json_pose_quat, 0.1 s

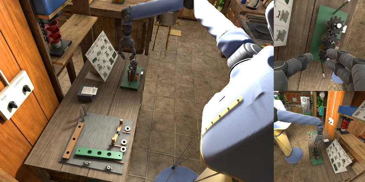R 776 -565 255, -5 1 -100, -95 -32 5, 30, tips 0 -27 177, 15 26 178, -15 26 178. Base. Camera 396 560 1116, 16 -67 -73, -95 -31 7
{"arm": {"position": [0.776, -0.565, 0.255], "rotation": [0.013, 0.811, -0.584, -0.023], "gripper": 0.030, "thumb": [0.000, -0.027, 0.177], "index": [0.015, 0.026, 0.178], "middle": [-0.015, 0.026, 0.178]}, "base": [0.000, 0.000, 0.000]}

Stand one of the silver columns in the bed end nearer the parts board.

{"arm": {"position": [0.791, -0.514, 0.252], "rotation": [0.012, 0.806, -0.591, -0.024], "gripper": 0.025, "thumb": [0.000, -0.024, 0.177], "index": [0.015, 0.024, 0.178], "middle": [-0.015, 0.023, 0.178]}}
